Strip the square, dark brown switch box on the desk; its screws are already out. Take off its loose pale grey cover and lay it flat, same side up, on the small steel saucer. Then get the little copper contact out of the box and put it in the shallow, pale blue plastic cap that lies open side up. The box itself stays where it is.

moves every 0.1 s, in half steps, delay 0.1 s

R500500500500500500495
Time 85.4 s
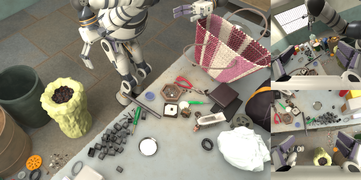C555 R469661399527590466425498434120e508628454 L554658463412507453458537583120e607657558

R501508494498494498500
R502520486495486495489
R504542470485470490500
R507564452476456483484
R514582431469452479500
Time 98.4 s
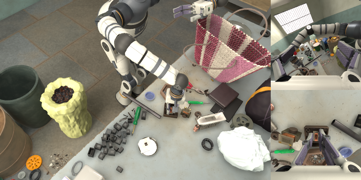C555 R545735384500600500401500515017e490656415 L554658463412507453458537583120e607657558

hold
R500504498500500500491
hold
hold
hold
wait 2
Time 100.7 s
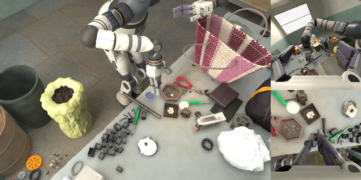C555 R526717401510592463435478428009e455647415 L554658463412507453458537583120e607657558

R461528533496448544500e518518490
R468530530496454540500e521504495
R475528523498466532500
R484520516499478522500
R489514509500486512500
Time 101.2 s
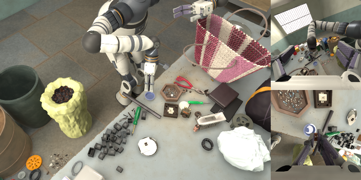C555 R518723408496591458479459412009e458651412 L554658463412507453458537583120e607656558

hold
R498502502502498502500
hold
hold
R506508497
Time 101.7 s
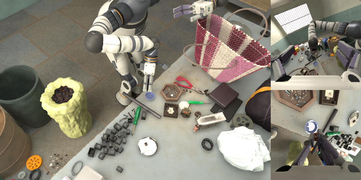C555 R516724410494591458487458410009e460651412 L554658463412507453458537583120e607656558

R513516492
R520530489
R522536487
R516538490
R509534495
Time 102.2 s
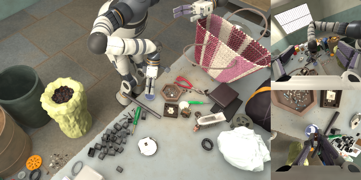C555 R520729408493591459487458410009e464652412 L554658463412507453458537583120e607656558

R502526498
R500516500
R500508500
hold
hold
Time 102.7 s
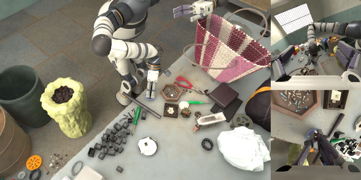C555 R521735407493591458487458410009e467654411 L554658463412507453458537583120e607656558

hold
R500500500500500500505
hold
hold
hold
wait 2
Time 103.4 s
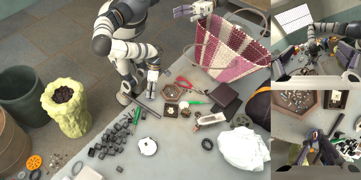C555 R521735407494591458487458410014e467654411 L554658463412507453458537583120e607656558

R500492500
R500476500
R494452501e473488504
R484426502
R472416500500500500540e446486511
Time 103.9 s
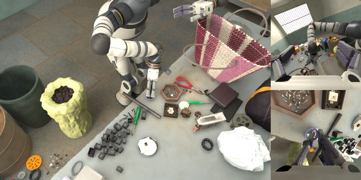C555 R521731407494591458486458410014e465653412 L554658463412507453458537583120e607657558

R465418501500500500540e442496508
R465436501500500502540e453506504
R474456500500500502540e469508502
R484476500500502502540e484506500
R494490499500502502540
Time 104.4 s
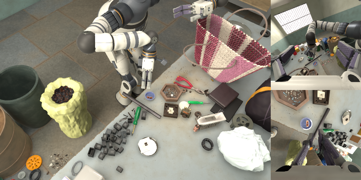C555 R514714407495591458487458410022e452652413 L554658463412507453458537583120e607657558

R498496500500500502526
hold
R500502500500500500500
hold
R500500500
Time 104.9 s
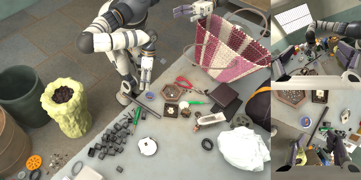C555 R513712407494591458487458410070e452652413 L554658463412507453458537583120e607657558

hold
hold
hold
hold
hold
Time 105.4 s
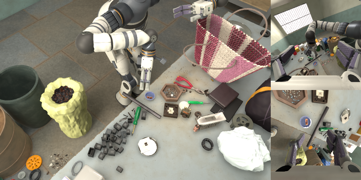C555 R513712407494591458486458410070e452652413 L554658463412507453458537583120e607657558

hold
hold
hold
hold
hold
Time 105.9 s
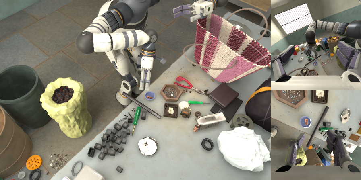C555 R513712407494591458486458410070e452652413 L554658463412507453458537583120e607657558

done
